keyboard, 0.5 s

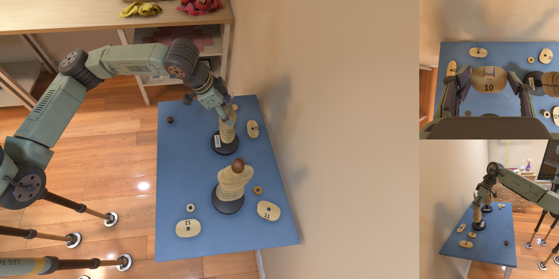R 66 527 414, 52 85 5, 10 0 -99, 75. Base. Camera 1518, 1 86 51, 100 -1 0

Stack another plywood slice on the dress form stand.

> f2 z14
